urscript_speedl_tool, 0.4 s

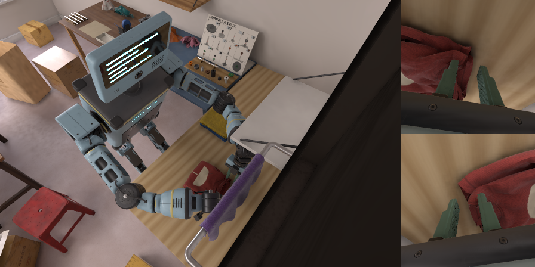R 33 1021 337, 13 94 32, -81 -9 58, 30. L 113 1024 456, -26 94 -22, 78 8 -62, 30. Base. Camera 1854, -3 81 58, 100 4 0

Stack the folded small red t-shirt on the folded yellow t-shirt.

speedl(in_tool([0.006, -0.018, -0.034, 0.32, -0.01, 0.00]), a=5) # right
rq_move(187) # right
speedl(in_tool([0.004, 0.021, -0.035, -0.31, 0.01, 0.00]), a=5) # left
rq_move(185) # left
set_base([0.000, 0.000, 0.000])
